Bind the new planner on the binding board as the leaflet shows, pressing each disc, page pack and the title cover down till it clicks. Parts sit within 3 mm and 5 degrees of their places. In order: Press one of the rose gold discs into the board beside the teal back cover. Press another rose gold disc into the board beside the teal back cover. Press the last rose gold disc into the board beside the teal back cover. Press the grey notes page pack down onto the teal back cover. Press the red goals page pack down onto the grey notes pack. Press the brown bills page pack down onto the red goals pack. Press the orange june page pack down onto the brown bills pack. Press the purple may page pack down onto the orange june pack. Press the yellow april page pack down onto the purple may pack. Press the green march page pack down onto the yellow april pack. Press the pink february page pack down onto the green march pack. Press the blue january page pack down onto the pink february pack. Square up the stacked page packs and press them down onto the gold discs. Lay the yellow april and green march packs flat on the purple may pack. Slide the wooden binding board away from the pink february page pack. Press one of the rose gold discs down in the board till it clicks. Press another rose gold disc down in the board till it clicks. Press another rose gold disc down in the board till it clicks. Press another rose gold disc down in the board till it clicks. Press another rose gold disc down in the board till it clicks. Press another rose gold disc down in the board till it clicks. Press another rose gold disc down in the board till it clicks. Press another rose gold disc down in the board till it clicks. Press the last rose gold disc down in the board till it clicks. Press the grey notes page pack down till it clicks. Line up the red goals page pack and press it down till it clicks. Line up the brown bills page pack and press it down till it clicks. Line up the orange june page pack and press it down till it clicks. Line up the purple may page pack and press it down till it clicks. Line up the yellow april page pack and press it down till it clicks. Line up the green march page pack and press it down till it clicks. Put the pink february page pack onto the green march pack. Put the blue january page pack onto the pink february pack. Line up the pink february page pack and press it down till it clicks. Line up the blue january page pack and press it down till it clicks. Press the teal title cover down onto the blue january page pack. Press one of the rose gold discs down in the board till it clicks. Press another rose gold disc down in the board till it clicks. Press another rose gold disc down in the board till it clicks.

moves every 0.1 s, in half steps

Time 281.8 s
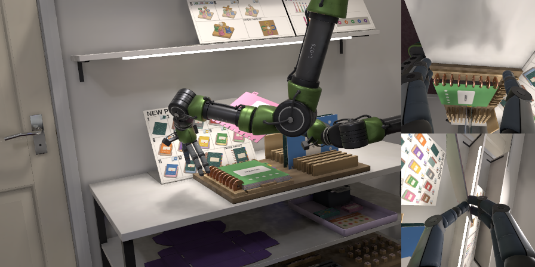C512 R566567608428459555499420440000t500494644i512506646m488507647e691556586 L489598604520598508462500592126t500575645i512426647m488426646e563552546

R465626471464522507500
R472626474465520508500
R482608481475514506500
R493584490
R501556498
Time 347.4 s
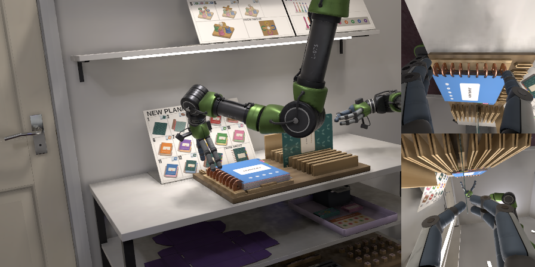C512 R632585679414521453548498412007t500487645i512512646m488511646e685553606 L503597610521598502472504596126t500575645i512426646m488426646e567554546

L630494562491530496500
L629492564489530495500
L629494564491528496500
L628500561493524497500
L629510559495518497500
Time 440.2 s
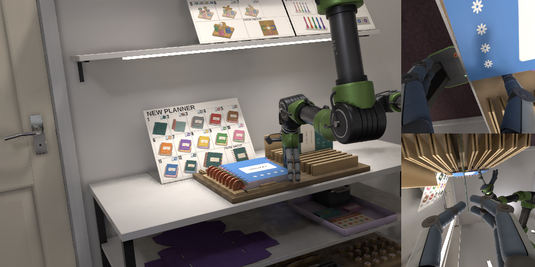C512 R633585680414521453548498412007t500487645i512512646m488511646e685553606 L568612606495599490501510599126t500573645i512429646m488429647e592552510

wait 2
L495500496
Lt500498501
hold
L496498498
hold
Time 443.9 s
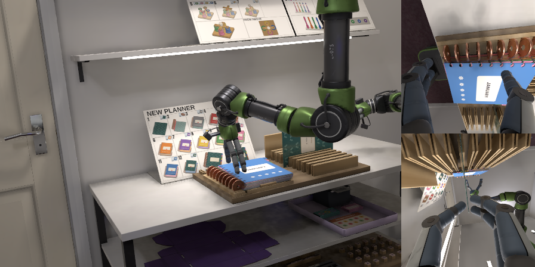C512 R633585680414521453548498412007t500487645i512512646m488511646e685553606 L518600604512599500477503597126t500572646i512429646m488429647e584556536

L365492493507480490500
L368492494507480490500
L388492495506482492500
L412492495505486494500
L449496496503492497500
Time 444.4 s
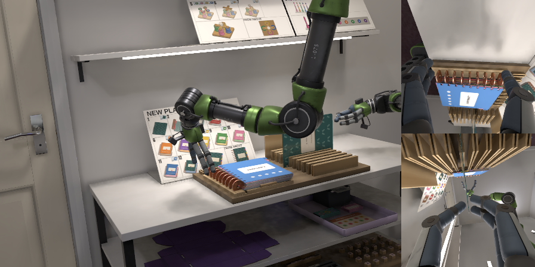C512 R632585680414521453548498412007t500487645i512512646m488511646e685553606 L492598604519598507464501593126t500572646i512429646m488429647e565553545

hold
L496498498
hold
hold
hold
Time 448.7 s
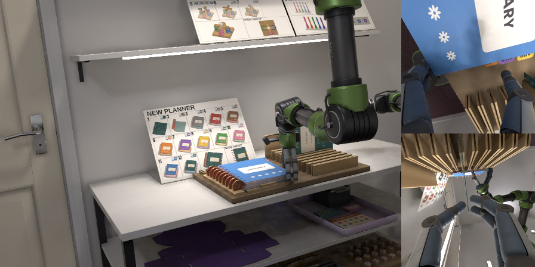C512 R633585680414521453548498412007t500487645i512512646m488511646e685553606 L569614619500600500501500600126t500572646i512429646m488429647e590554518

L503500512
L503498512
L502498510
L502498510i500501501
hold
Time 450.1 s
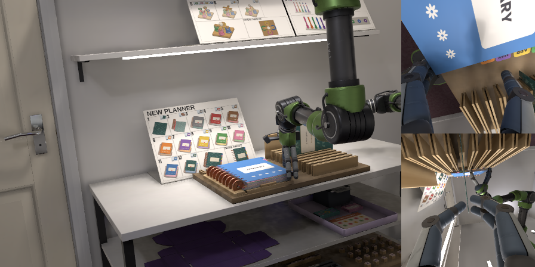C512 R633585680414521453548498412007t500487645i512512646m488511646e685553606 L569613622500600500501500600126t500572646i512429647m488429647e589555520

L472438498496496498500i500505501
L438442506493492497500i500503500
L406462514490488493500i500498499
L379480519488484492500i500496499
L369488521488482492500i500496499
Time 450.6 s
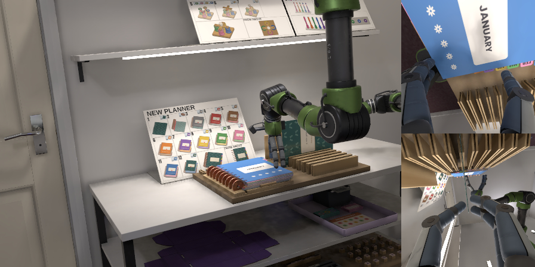C512 R633585680414521453548499412007t500487645i512512646m488511646e685553606 L556603624503600496495505600125t500572646i512431647m488429647e588556529

L366490522485482493500
L367490520485482493500
L367490520485482493500
L369490521487482494500
L379500524489486495500
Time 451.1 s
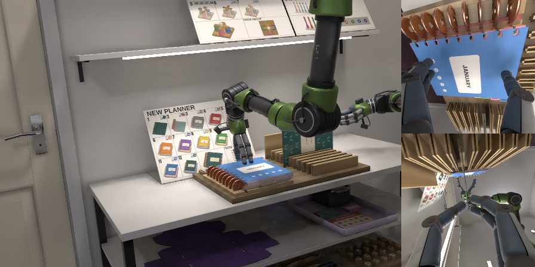C512 R633585680414521453548498412007t500487645i512512646m488511646e685553606 L527602629510598486482516597126t500572646i512429647m488429647e575554550

L396512525493490497500
L432528519496494498500
L464536512
L489536504
L498530499
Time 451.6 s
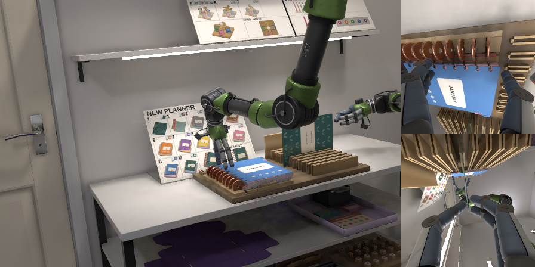C512 R632585680414521453548498412007t500487645i512512646m488511646e685553606 L513607633514598483478520595126t500572646i512429647m488429647e565551559

L501518498
hold
hold
hold
L501498494
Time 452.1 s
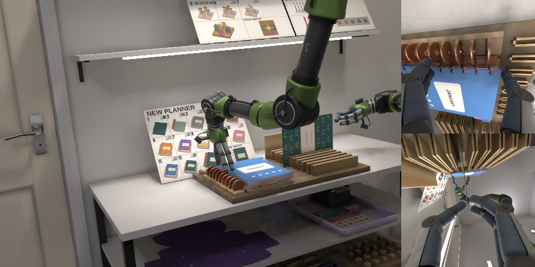C512 R633585680414521453548498412007t500487645i512512646m488511646e685553606 L513610633513598483478519596126t500572646i512429647m488429647e565551559

L500498491
L500498487
L500500487
L501500489
L502500492
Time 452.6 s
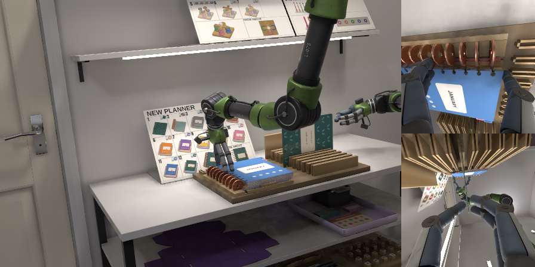C512 R633585679414521453548498412007t500487645i512512646m488511646e685553606 L513610631513598483478519596126t500573645i512429647m488429647e566551558

L503498495
hold
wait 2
L500498496
hold
L501498494
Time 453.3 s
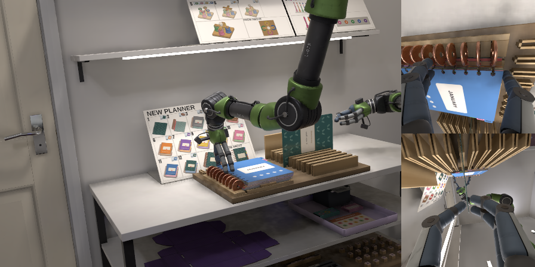C512 R633585680414521453548498412007t500487645i512512646m488511646e685553606 L513610630513598483478519596126t500573645i512429647m488429647e566551557

hold
hold
hold
L499494502490500498500t500498501
L498490504482500496500
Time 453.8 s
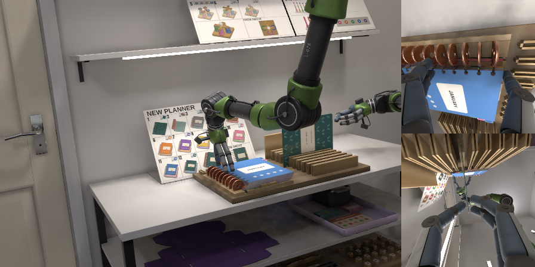C512 R633585679414521453548499412007t500487645i512512646m488511646e685553606 L513609630513597481478522595126t500573645i512429647m488429647e566551557

L498490504482502496500
hold
hold
hold
hold
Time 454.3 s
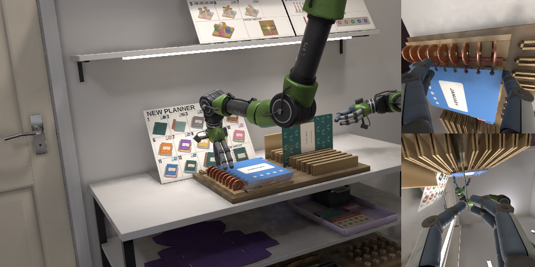C512 R633585680414521453548498412007t500487645i512512646m488511646e685553606 L513608630515596475479528594126t500573646i512429647m488429647e564550561

hold
L501500494
Lt500498500
hold
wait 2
L500488500t500498501
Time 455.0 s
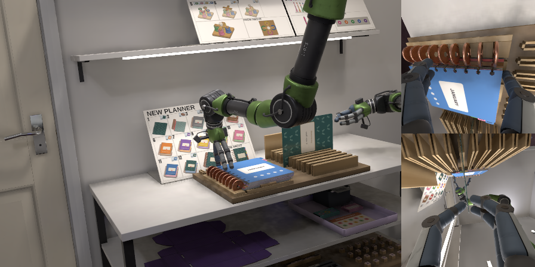C512 R633585680414521453548498412007t500487645i512512646m488511646e685553606 L513608630515596475479528594126t500573645i512429647m488429647e564550561

L502478501
L516462485509500504500
L535458461518498508500
L564470428529498513500t500501500
L584488404536498519500
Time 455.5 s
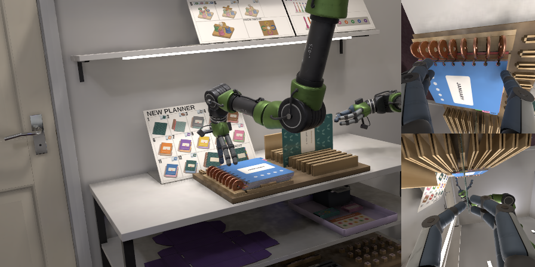C512 R632585680414521453548498412007t500487645i512512646m488511646e685553606 L517602625511598483477519595126t500571646i512429647m488429647e571553552

L594502391541498521500
L592508395541498521500
L570518420533498515500
L546530448522498510500
L520536476
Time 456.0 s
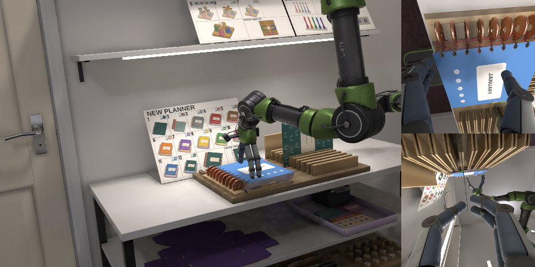C512 R633585679414521453548499412007t500487645i512512646m488511646e685553606 L533605607498600509475491596126t500572646i512429647m488429647e598554522

L506536492
L500524500
L497512505
L497500507
L498498508
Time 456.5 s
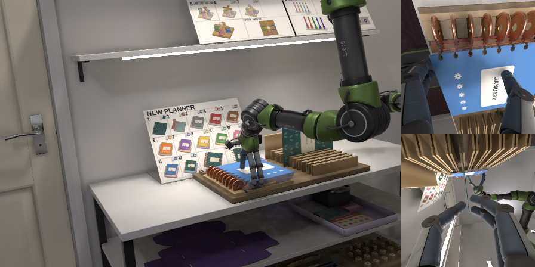C512 R633585680414521453548498412007t500487645i512512646m488511646e685553606 L534609607497599511475489596126t500572646i512429647m488429647e599554521

hold
hold
hold
hold
L500502496504500502500i500502501
L501506494507500503500
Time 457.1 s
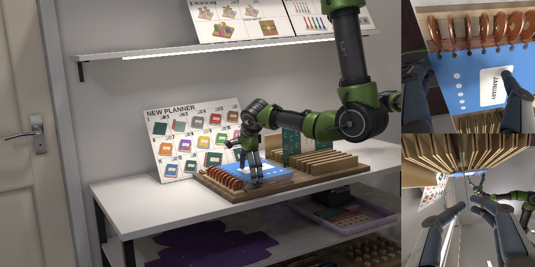C512 R633585680414521453548498412007t500487645i512512646m488511646e685553606 L534609608497599511475489596126t500572646i512427646m488429647e598554521

L502506496507500503500i500503501
L502504501
hold
L498500504
hold
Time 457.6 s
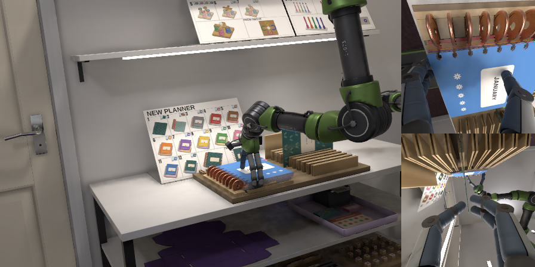C512 R633585679414521453548499412007t500487645i512512646m488511646e685553606 L534610608496599514475486596126t500572646i512428646m488428647e600554520

Li500503501
hold
Lm500501500
Li500504501
hold
Lm500502501
L501498498i500504502
L503492495
L506482492500502500500
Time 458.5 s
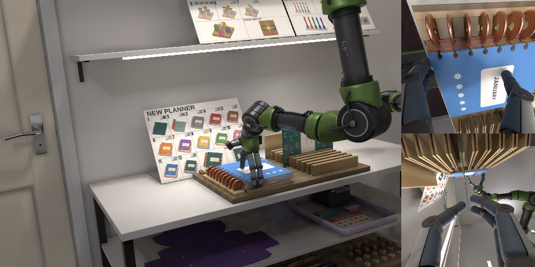C512 R633585680414521453548498412007t500487645i512512646m488511646e685553606 L534610608496599514475486596126t500572646i512429647m488429647e600554520

L517468492497506503500i500504501
L529458494490510507500i500503501m500499500
L547462498481518513500i500500499
L563476498475522517500i500498499
L569486499471526520500i500497499
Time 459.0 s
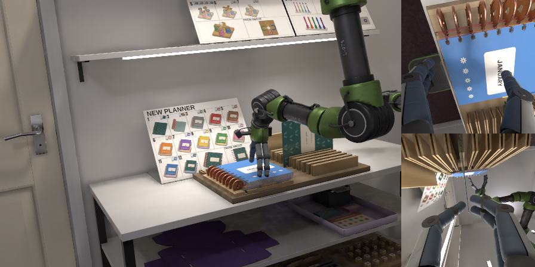C512 R633585680414521453548499412007t500487645i512512646m488511646e685553606 L542603607489599503487495599126t500572646i512431647m488428647e599553516

L571490500471526520500
L571492500469526519500
L572492500469526519500
L572492500469526519500
L572494502472526518500
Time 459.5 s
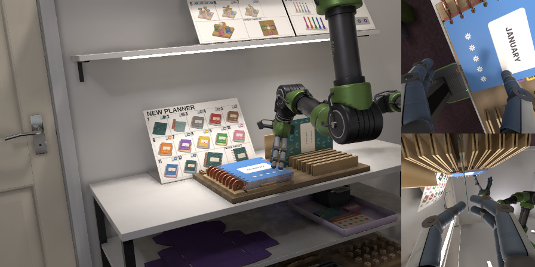C512 R633585680414521453548498412007t500487645i512512646m488511646e685553606 L557601607473595485505517598126t500572646i512429647m488428647e591553513

L569504503475522515500
L564516505481518513500
L544530505
L523538502495506502500
L507536499498502499500
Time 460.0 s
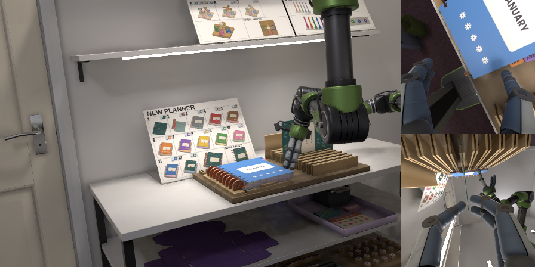C512 R633585680414521453548498412007t500487645i512512646m488511646e685553606 L567606607464591478514528595126t500572646i512429647m488428647e585554517

L501530498
L496518498
L494508495
hold
hold
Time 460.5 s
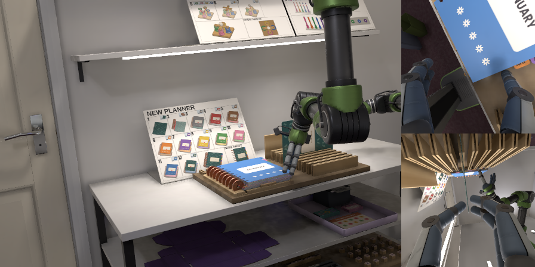C512 R633585680414521453548498412007t500487645i512512646m488511646e685553606 L566609607464591478514528595126t500572646i512429647m488428647e586554516

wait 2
L496500498
L495500497
L492500494
L492500494
hold
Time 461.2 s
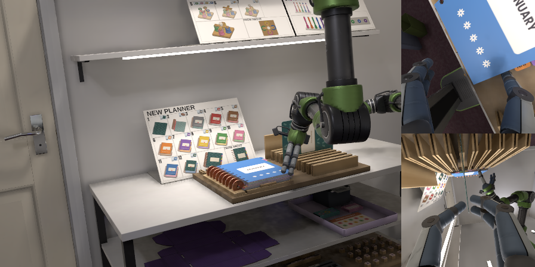C512 R633585680414521453548498412007t500487645i512512646m488511646e685553606 L565609607464591478514528595126t500573646i512429647m488428647e586554516

hold
hold
L497498497
L495498496
hold
hold
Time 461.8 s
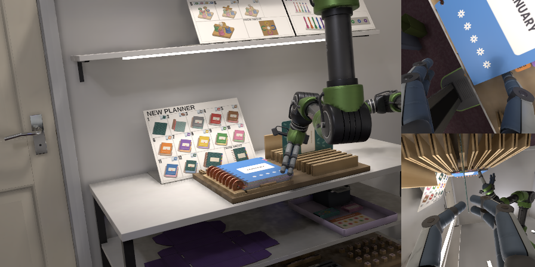C512 R633585680414521453548498412007t500487645i512512646m488511646e685553606 L565609607464591478514528595126t500574645i512429647m488428647e586554516

Lt500498501
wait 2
L497500497t500497501
hold
L495500496
Lt500497500
hold
Lt500499500
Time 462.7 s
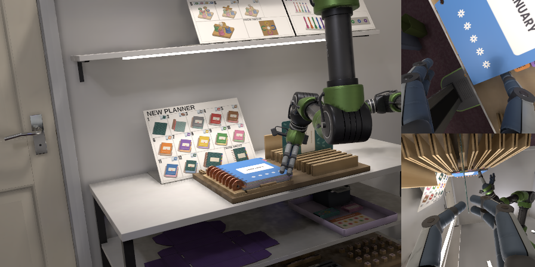C512 R633585680414521453548498412007t500487645i512512646m488511646e685553606 L564609606464591478514528595126t500572645i512429647m488428647e586554515

Lt500501500
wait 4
L496500498
hold
hold
L497498497
hold
hold
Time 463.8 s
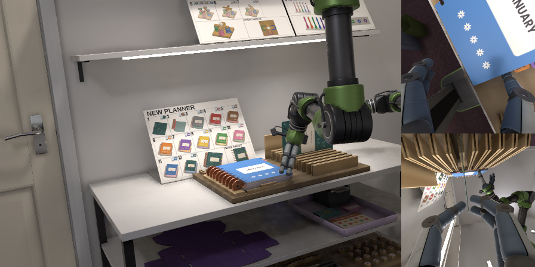C512 R633585680414521453548498412007t500487645i512512646m488511646e685553606 L564609606464591478514528595126t500573645i512429647m488428647e587554515

L499500497t500499501
hold
L503494499
L504484502
L499464506503496499500
L488450512506492496500
L467458520511484490500
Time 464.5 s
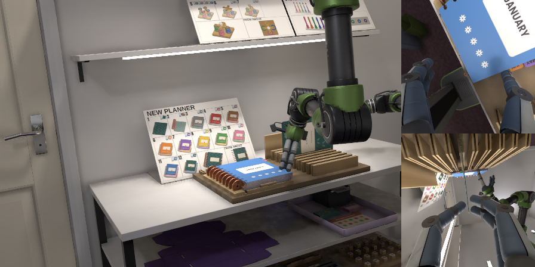C512 R633585680414521453548498412007t500487645i512512646m488511646e685553606 L563605607465591479513527595126t500572646i512429647m488428647e587554516

L445478528516476483500
L433498535518472480500
L427506539521470479500
L426508541521470479500
L424508540523470480500
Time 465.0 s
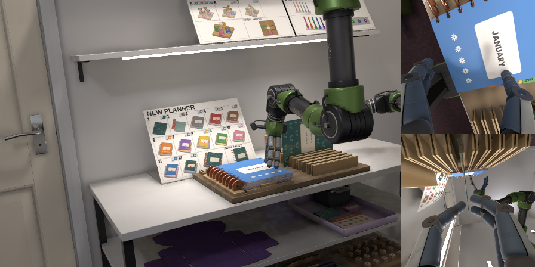C512 R633585680414521453548498412007t500487645i512512646m488511646e685553606 L551603615482597486496514599126t500572646i512429647m488428647e589555524

L425506538523470480500
L429508535523472480500
L439506531519474482500
L452506524515480487500
L471514515510488493500
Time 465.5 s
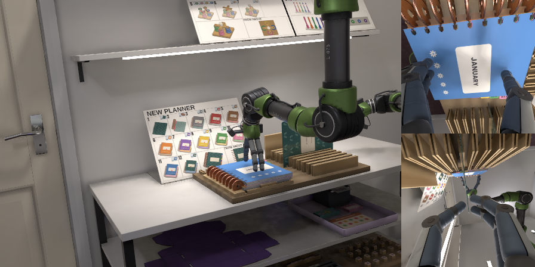C512 R633585680414521453548498412007t500487645i512512646m488511646e685553606 L537605623499600498478501597126t500572646i512429647m488428647e587556533

L487522505
L498526499
L501524498
L501524498500500500500
L501524498
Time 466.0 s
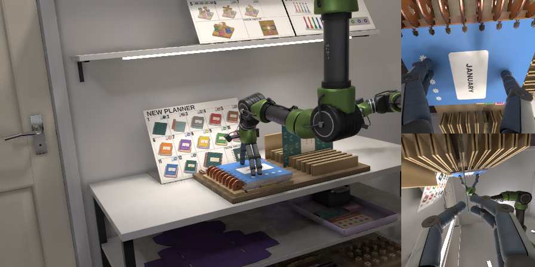C512 R633585679414521453548499412007t500487645i512512646m488511646e685553606 L535609624500600500475500597126t500572646i512428646m488427647e586556534

L502532496t500501499m500502500
L502536496
L501538494m500504501
Li500503501
Li500504502m500506502
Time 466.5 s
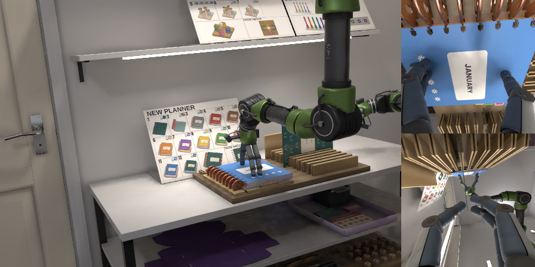C512 R633585679414521453548499412007t500487645i512512646m488511646e685553606 L535610625499600500475500597126t500571645i512426645m488426645e585556535

Lt500502499i500505502
Lm500507502
Lt500502500i500505503m500507503
Lt500502500i500506503m500508503
L501532494
L501522494t500503500i500506503m500508503
L501510494i500506503m500509503
L501496494i500506503
L500484496
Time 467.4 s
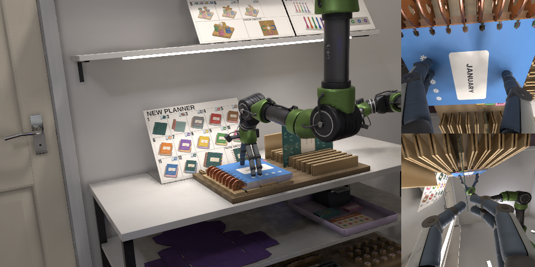C512 R633585679414521453548499412007t500487645i512512646m488511646e685553606 L535609624500600499475501597126t500574646i512429647m488430647e586556535

L501482498i500502501m500504501
L501486498t500494502i500502501
Lt500489504i500504501m500503501
Lt500499500i500497498m500495499
Lt500503498
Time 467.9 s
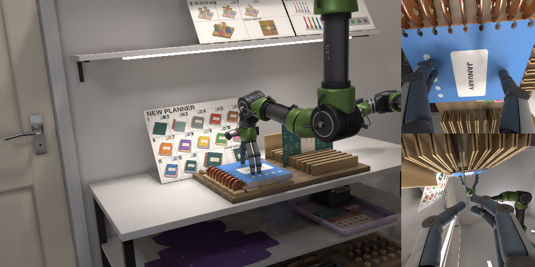C512 R633585679414521453548499412007t500487645i512512646m488511646e685553606 L535607624500600500475500597117t500568648i512434649m488434648e586556534

L496498500m500494498
L477490507
L451482515500498500500
L415482522500494500500
L389486526500488500500
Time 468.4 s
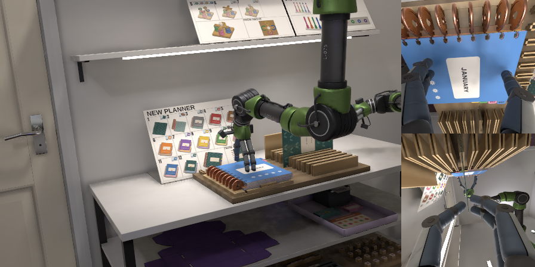C512 R633585680414521453548499412007t500487645i512512646m488511646e685553606 L529605626500600500474500597126t500572645i512429647m488429647e583556539

L373492527500484500500
L372496525500482500500
L392502519500484500500
L419504513499488502500
L455504506501492503500
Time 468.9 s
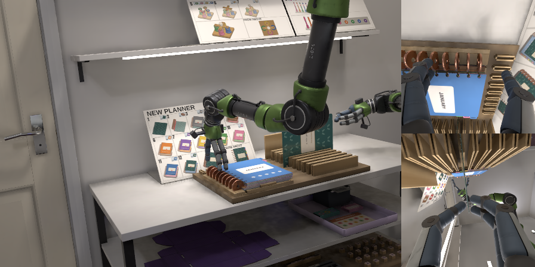C512 R632585680414521453548498412007t500487645i512512646m488511646e685553606 L504605632501600500464501593126t500572645i512429647m488428646e569553552

L481500502
hold
hold
hold
hold
hold
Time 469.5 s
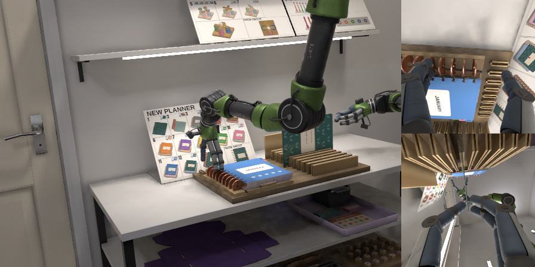C512 R633585680414521453548498412007t500487645i512512646m488511646e685553606 L502605632500600500462500592126t500572645i512429647m488428646e568553553

L501508498
L503516499
L503528499498502499500
L503534499
L501534498
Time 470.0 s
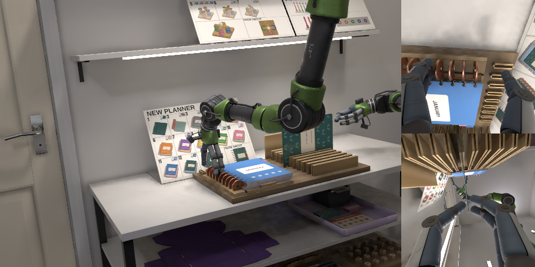C512 R633585680414521453548498412007t500487645i512512646m488511646e685553606 L502610632500600499463501593126t500572645i512429647m488428646e568552554

L503530499
L504522500
L506512501
L508506502
L508502502
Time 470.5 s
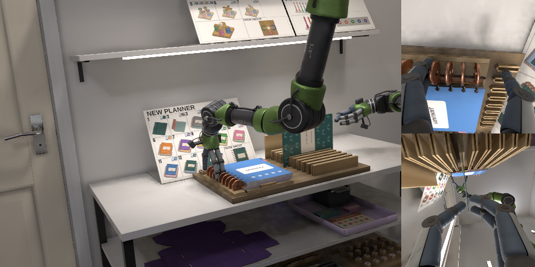C512 R633585679414521453548499412007t500487645i512512646m488511646e685553606 L503614633500600499463501593126t500572645i512429647m488428646e568553554

L508500502
L506498501
hold
hold
Lm500501501
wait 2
L499494497m500502500
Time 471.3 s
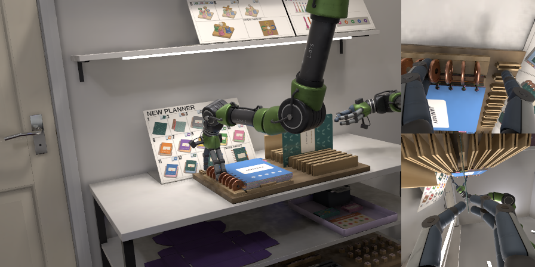C512 R633585679414521453548498412007t500487645i512512646m488511646e685553606 L503613633500600499463501593126t500572645i512429647m488428647e568553554

L495488496
L498486499
L504488502
L511492505m500499500
L514496504
